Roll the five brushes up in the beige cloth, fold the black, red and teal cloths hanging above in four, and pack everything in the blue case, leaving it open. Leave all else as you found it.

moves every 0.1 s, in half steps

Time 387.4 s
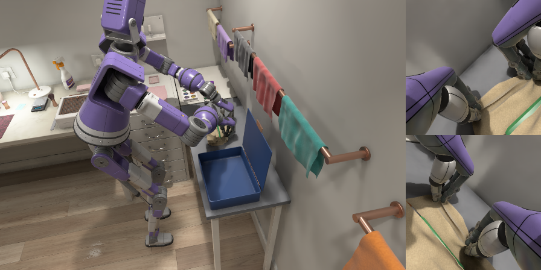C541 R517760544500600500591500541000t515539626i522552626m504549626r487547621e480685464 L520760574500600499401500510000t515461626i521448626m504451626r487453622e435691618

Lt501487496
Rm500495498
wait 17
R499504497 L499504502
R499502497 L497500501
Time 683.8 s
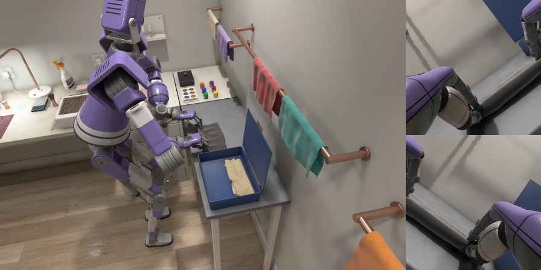C541 R487756517554582518578443526000t515539624i522552625m504552625r487547621e458694437 L480756558557582500418557500000t515463624i521448625m504448625r488449621e416694622

hold
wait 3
Rt501506498i499496499m500500499r500501501 Lt501495499i500503499m500501500r500498501
Rt500498500i499504500m500507501r499510502 Lt500502500i500496500m500494501r499492501
Rt500487500i500514500m500515501r499520501 Lt500511501i500485501m500485501r500485501
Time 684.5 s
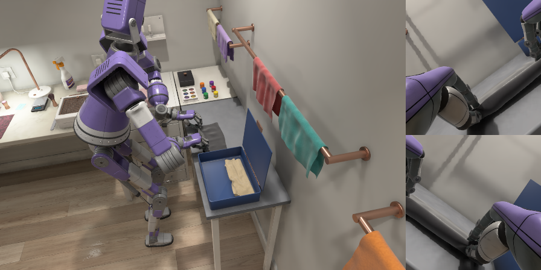C541 R487756517554582518578443526002t515538624i521555625m504556625r487553622e458695437 L480756558557582500418557500003t515463624i521446625m504445625r487443622e416694622

Rt500482501i500518500m500515501r499522500 Lt500516501i500481500m500485500r500483500
Ri500515500m500513500r501515499 Lm500486500r500487500
hold
Rr501503500
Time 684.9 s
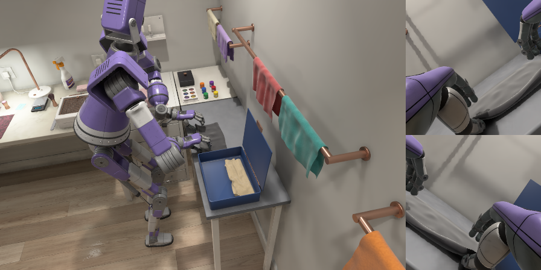C541 R487756517554582518578443526036t515521625i521572625m504572625r488572621e458695437 L480756558557582500418557500035t515478625i521428625m504428626r487428622e416694622

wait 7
R500498500
R498496499 L498498499
R496492499 L496494501
R492488499 L492488499
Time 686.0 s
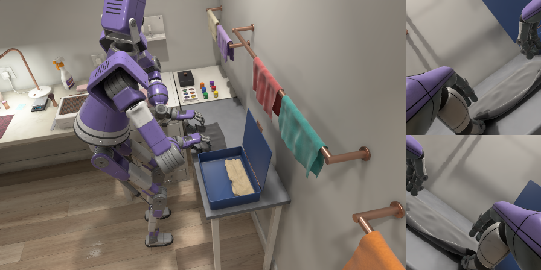C541 R486755517554582518578443526036t515521625i521572625m504572625r488573622e458694437 L479756558557582500418557500035t515479625i521428625m504428626r487427622e416694623

R488484498499500502500 L490484498499500502500
R486480497 L488480498
R486476497499500504500e505490493 L485476499501500503500
R487476500498498506500 L485476499501500504500
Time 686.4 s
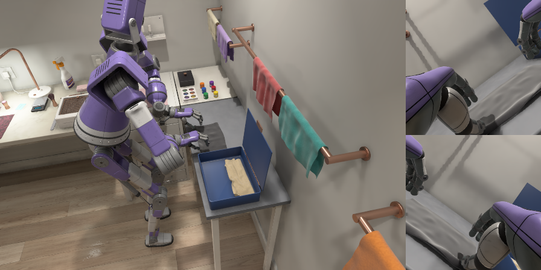C541 R484751516553583518579444526036t515521625i521572625m504572625r488573622e457693435 L477752558556583500417556500035t515479625i521428625m504428626r487427622e415692624

R491474501497496508500 L488476504501502509500
R498474506493494512500 L493474512502504513500
R505470510491492518500 L498470518502508518500e508458537
R512468515490488522500 L501466526502510524500
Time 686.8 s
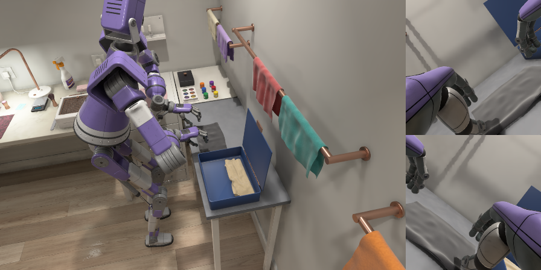C541 R483746517545588516582453531036t515521625i521572625m504572625r488573622e460689433 L475746560548588499412548503035t515479625i521428625m504428626r487427622e415687629

R512472515490488522500 L503470527500510523500
R507484509 L501482515
L499496504501502504500
hold
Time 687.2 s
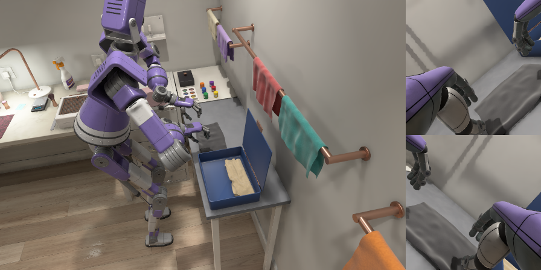C541 R484742519535593514585462538036t515521625i521572625m504572625r488573622e464686432 L474743563539592498408539507035t515479625i521428625m504428626r487427622e415680634

hold
hold
Re474512489
Re450524480 L500500500
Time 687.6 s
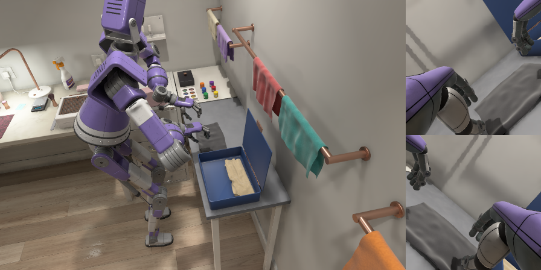C541 R484742519535593514585462538036t515521625i521572625m504572625r488573622e462686431 L475743563538592498408538507035t515479625i521428625m504428626r487427622e415680634

R500500500e437530480
Re438530484
Re437528486
Re436528490
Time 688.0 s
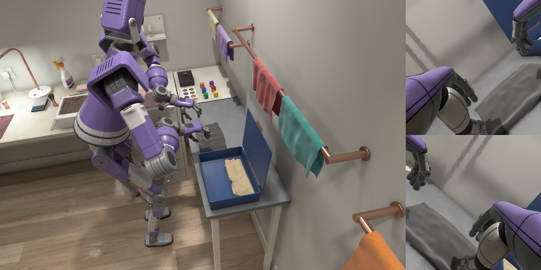C541 R484742519535593514585463538036t515521625i521572625m504572625r488573622e450692428 L474743563538592498408538507035t515479625i521428625m504428626r487427622e415680634

Re434526493
Re433526497
Re434524502
Re430524505
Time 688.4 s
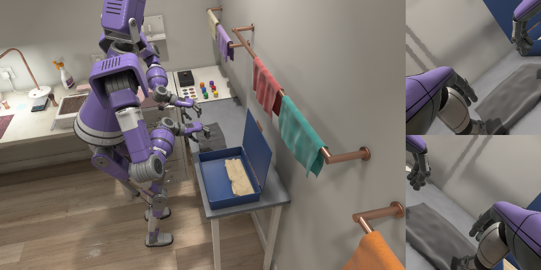C541 R484742519535593514585463538036t515521625i521572625m504572625r488573622e436698428 L474742563538592498408539507035t515479625i521428625m504428626r487427622e415680634

R504494501499496504500e454518509 L502494507500502506500
R509482510493492514500e505506508 L503480520502508518500
R517472517489486524500e551496512 L506470532503512527500
R520470522489482526500 L508466537502514529500
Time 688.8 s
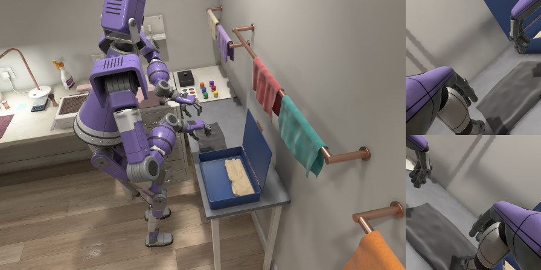C541 R485739521526596512585472544036t515521625i521572625m504572625r488573622e435699430 L475739567529596498405529512035t515479625i521428625m504428626r487427622e416673638

R517478519487478523500 L508472537502518529500
R514482520489476519500 L509476535506520525500
R514490520493472514500 L509484533505522523500
R517498519496468511500 L511492534505526521500
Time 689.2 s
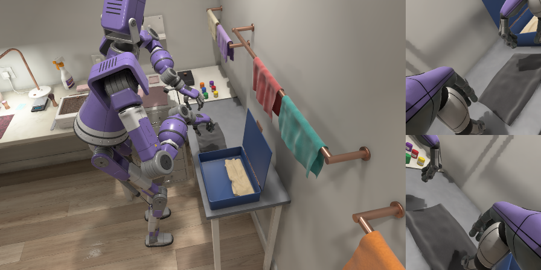C541 R488736525511599507579487559036t515521625i521572625m504572625r488573622e448697432 L476735574511599499404511526035t515479625i521428625m504428626r487427622e415660644

R515502516497468509500 L511498534507528517500
R515502518497466508500 L512498532507530515500
R515504518497466508500 L512500532507530515500
R515506518495466507500 L514500533507530517500
